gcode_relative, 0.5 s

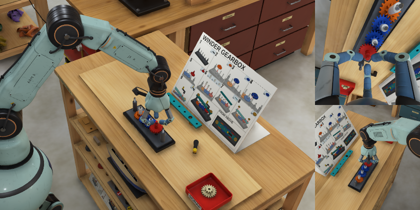R 442 -229 100, -1 0 -100, 99 -16 -1, 22, tips 0 -20 132, 16 9 131, -16 9 132. Base. Camera -289 -1022 1222, 49 53 -69, 75 -66 2

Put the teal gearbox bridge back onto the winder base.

G91 G1 X66.9 Y14.3 Z-1.9 A-0.1 B0.0 C0.5 S56.2
M100 (thumb) 0.0 -15.8 5.1
M100 (index) 13.8 8.1 5.6
M100 (middle) -13.8 7.9 4.6
